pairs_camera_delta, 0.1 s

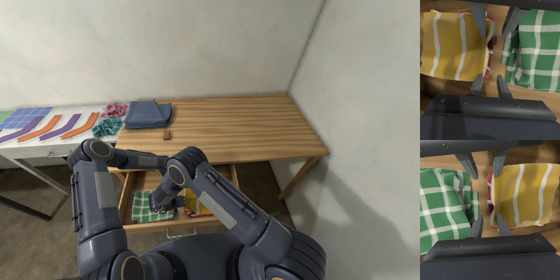R -151 338 859, 28 40 87, 95 -27 -17, 31. L -162 262 924, 32 69 65, -95 27 17, 32. Base. Head -6 49. Camera 1599, 0 -66 -75

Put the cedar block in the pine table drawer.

R: position x=-13 y=+0 z=-3 rotation rx=-0.1 ry=-0.4 rz=+0.3 grip=+2 | L: position x=-12 y=-1 z=-2 rotation rx=-0.1 ry=-0.1 rz=+0.1 grip=+2
